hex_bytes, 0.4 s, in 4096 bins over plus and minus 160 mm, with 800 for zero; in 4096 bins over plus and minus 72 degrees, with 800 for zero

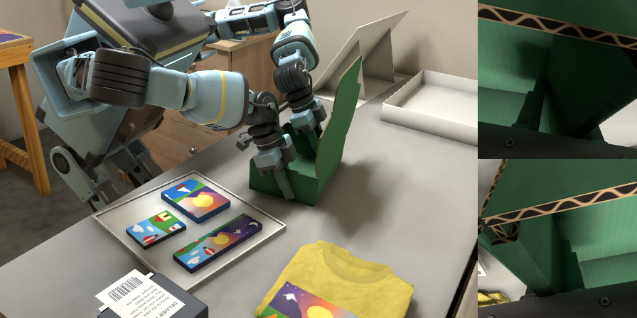R 133 570 857, 40 90 -19, 43 0 90, 9. L 237 562 1059, 45 87 -18, 45 -5 89, 28. Base. Camera 591, 1 49 87, 100 -3 0

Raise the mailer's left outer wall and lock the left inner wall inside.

800800800800800800FFF7FD83A7FA8268067EFE90800800800
